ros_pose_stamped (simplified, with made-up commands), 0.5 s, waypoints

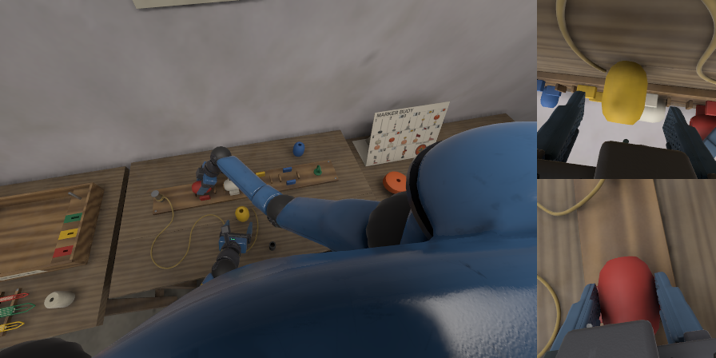R 580 110 80, 9 57 -82, 99 -17 0, 57. L 351 3 72, 74 -36 -58, 43 90 0, 82. Base. Camera 92 -23 855, 46 -18 -87, -36 -93 0
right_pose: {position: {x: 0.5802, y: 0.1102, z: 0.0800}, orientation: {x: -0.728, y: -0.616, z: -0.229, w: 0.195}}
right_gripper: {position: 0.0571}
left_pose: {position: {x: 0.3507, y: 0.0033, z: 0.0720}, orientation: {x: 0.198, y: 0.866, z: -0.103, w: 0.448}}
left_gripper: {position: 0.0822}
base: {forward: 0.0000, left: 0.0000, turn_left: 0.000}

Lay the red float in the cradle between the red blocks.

right_pose: {position: {x: 0.5797, y: 0.1089, z: 0.0597}, orientation: {x: -0.728, y: -0.616, z: -0.229, w: 0.195}}
right_gripper: {position: 0.0721}
left_pose: {position: {x: 0.3864, y: -0.0150, z: 0.0431}, orientation: {x: 0.194, y: 0.865, z: -0.101, w: 0.452}}
